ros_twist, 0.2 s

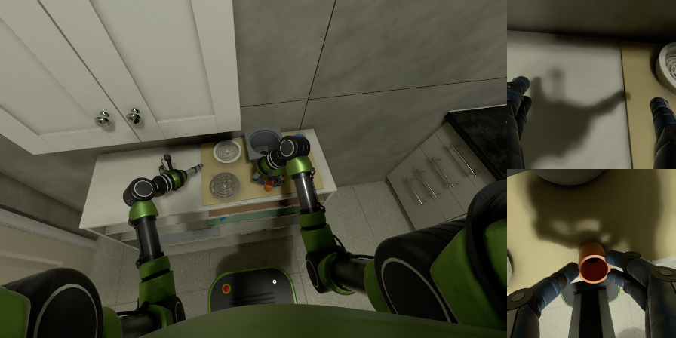R 471 -115 859, 0 -3 -100, -12 -99 3, 27, tips 0 -21 145, 12 22 146, -12 23 147. L 566 220 879, 74 0 -67, 0 -100 0, 126, tips 0 75 145, 12 -74 147, -12 -74 147. Camera 100 -8 1605, 51 -7 -86, -13 -99 0

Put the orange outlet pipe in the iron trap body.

right_twist: {linear: {x: 0.002, y: 0.001, z: 0.078}, angular: {x: 0.02, y: -0.02, z: -0.02}}
right_gripper: {position: 0.012}
right_thumb: {thumb_x: 0.000, thumb_y: 0.000, thumb_z: 0.000}
right_index: {index_x: 0.000, index_y: 0.000, index_z: 0.000}
right_middle: {middle_x: 0.000, middle_y: -0.007, middle_z: 0.002}
left_twist: {linear: {x: 0.000, y: 0.000, z: 0.000}, angular: {x: 0.00, y: 0.00, z: 0.00}}
left_gripper: {position: 0.126}
left_thumb: {thumb_x: 0.000, thumb_y: 0.000, thumb_z: 0.000}
left_index: {index_x: 0.000, index_y: 0.000, index_z: 0.000}
left_middle: {middle_x: 0.000, middle_y: 0.000, middle_z: 0.000}
